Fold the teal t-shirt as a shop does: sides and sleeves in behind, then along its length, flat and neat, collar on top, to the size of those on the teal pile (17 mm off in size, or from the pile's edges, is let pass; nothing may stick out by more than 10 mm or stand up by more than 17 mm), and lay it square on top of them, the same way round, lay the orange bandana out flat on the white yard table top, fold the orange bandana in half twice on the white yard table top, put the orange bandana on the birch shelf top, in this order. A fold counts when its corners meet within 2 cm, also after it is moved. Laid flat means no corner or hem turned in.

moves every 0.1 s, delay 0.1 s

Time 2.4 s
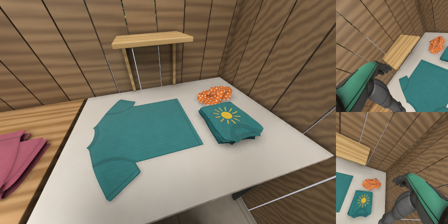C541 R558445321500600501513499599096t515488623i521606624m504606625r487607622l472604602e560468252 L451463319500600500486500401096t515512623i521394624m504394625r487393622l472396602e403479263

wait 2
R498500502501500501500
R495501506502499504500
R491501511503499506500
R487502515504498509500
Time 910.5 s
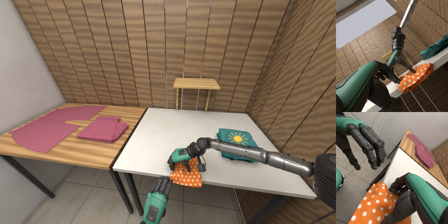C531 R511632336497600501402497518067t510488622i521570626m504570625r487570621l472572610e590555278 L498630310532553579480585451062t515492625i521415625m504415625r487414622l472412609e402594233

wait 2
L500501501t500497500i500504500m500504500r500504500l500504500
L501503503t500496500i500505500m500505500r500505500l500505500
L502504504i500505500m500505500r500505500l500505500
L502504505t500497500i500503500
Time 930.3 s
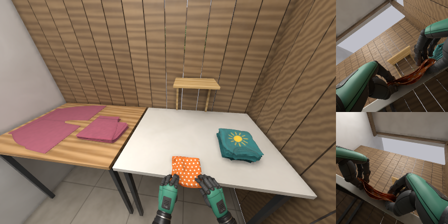C531 R534634320457526586488403523014t515530624i521557626m504562625r487558622l472559609e567604203 L507634324526535590490594466000t517462625i522447626m509448626r488453621l472451610e422603241

R500500499t500505500i500494500m500496500r500495500l501495500
Rt500505500i500494499m500496500r500495500l501495500
R500501499t500505500i500494498m500495500r500494500l500495500
Rt500505500m500495500r500494500l500495500
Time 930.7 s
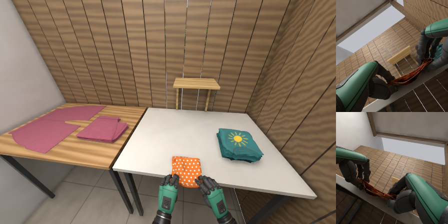C531 R534634320457526586488403523004t515535625i521551626m504557625r487553622l473553609e567604203 L507634324526535590490594466000t517462625i522447626m509448626r488453621l472451610e422603241

Rt500506500i500496499m500495500
Rt500508499m500495500
Rt500503499m500494500r501498499
Ri500498499m500494499
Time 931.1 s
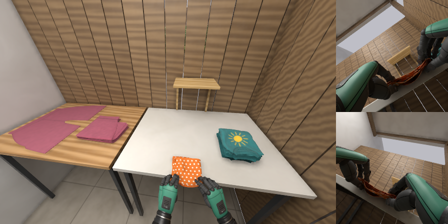C531 R534634320457526586488403523001t515536626i521552626m504553626r487548622l472549609e567604203 L507634324526535590490594466000t517462625i522447626m509448626r488453621l472451610e422603241

Rt501514496i499493498m501497498
Rt502530489i498486495m501495496
Rt505542479i498479490m501491494
Rt506544476i498476488m501488493
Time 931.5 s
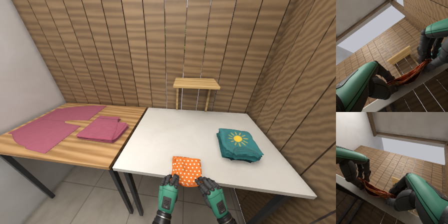C531 R534634320457526586488403523000t515537626i519552626m504552626r488548622l472549609e567604203 L507634324526535590490594466000t517462625i522447626m509448626r488453621l472451610e422603241

hold
hold
hold
R500498501 L500499500
R500496501499500500500 L500497500499500500500
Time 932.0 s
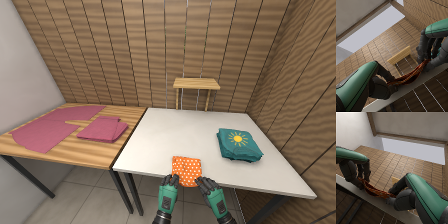C531 R534634320457526586488403523000t516537625i522552626m506553626r488548622l472549609e567604203 L507634324526535590490594466000t517462625i522447626m509448626r488453621l472451610e422603241

R500494501498500500500 L500495501498500501500
R500493501 L500493501498500501500
R501491501498499500500 L500491501498500500500
R501489501498500501500 L500489502498500500500
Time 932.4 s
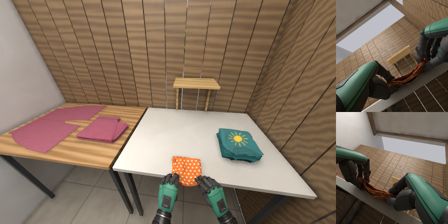C531 R534632320457527586488404525000t516538625i522552626m506553626r488547622l472549609e568604202 L507632324526538589490593464000t517462625i522447626m509448626r488453621l472451610e421603240

R500488502497500501500 L500488503497500500500
R500487503497500501500 L500487503497500500500
R501485504497500500500 L501485504497500500500
R502484505497500500500 L501483505497500501500
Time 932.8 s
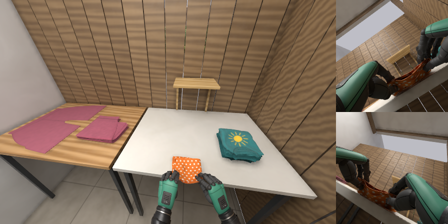C531 R534627321456530585489405528000t516538625i522552626m506553626r488547621l472549609e570603200 L507628325526541588490591460000t517462625i522447626m509448626r488453621l472451610e419602239

R501483506497500500500 L501482506497500501500
R501482507497500501500 L501482507497500501500
R501482508496500501500 L501482508497500500500
R502482509 L502482508497500500500
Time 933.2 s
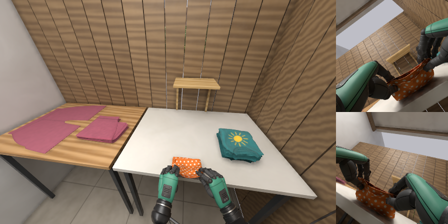C531 R534621323456534583490406532000t516537625i522552626m506553626r488547621l472549609e573602199 L508621327525545586489589457000t517462625i522447626m509448626r488453621l472451610e418602239

R502482509497500500500 L502482509497500500500
R501482509497500501500 L502482510497500500500
R501483510497500501500 L501483510497500501500
R501483511498500500500 L501483511498500501500
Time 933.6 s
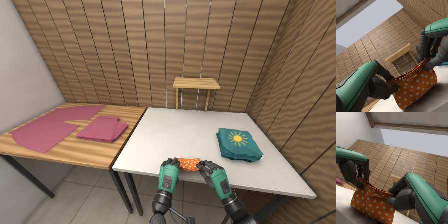C531 R535614327456537581490408537000t516537625i522552626m506553626r488547621l472549609e577601200 L508614331525549584488587453000t517462625i522447626m509448626r488453621l472451610e418602239

R502484511498500500500 L502483512498500500500
R502484512498500500500 L502484512498500500500
R502485512498500500500 L503484512498500500500
R502484513498500500500 L502484513498500500500i497526487
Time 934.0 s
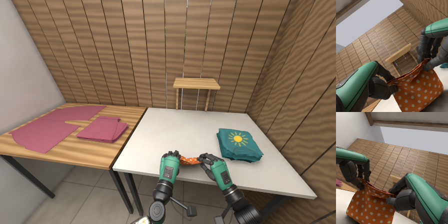C531 R535607331455539580491409540000t516537625i522552626m506553626r488547621l472549609e581601204 L509608335525552582488586450000t517462625i521447626m509448626r488453621l472451610e419602240

R502484512 L502483513498500500500
R502484512498500500500 L502484512
R502484511 L502484512499500500500
R502484512 L501484512
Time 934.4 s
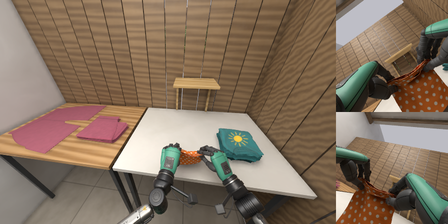C531 R536601336455542579491410542000t516537625i522552626m506553626r488547621l472549609e585600209 L510601340525554580487584447000t517462625i521447626m509448626r488453621l472451610e422602244

R502484512499501501500 L501484511499500500500
R501484511 L501484511
R501484511499500500500 L502484511
R502485511 L502485511
